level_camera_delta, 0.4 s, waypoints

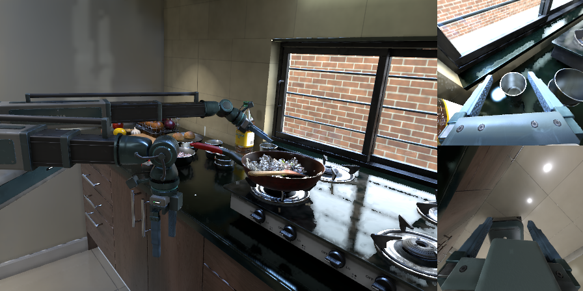R -115 454 680, 0 100 0, -26 0 -96, 80. L 233 343 1348, 84 53 6, 7 1 -100, 80. Camera 1331, 1 28 96, 100 -5 0

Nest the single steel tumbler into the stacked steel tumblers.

R500500500 L515552498498500532500
